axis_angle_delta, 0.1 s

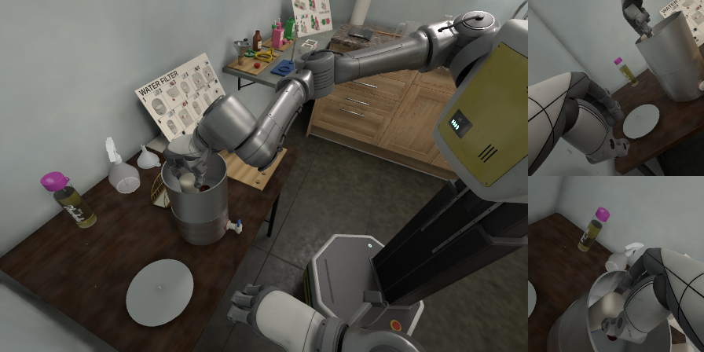R 770 44 260, 1 -2 -100, 91 -42 2, 21, tips 14 24 134, 16 75 135, 7 48 68, -11 46 60. L 595 317 222, 34 -16 -93, -84 40 -38, 28, tips 15 -28 134, 25 -73 135, 7 -73 135, -11 -73 131. Base. Camera 624 433 710, -6 -68 -73, -100 0 9

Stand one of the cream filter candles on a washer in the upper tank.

right position: 0.0 0.0 -1.0; rotation: -0.39 -0.88 0.25 0.2; gripper: 0.6; thumb: 0.5 2.6 -0.7; index: 0.4 -2.5 -0.8; middle: 0.0 0.0 0.0; ring: 0.0 0.0 0.0
left position: 0.0 0.0 0.0; gripper: 2.9; thumb: 0.0 0.1 0.0; index: 0.0 0.0 0.0
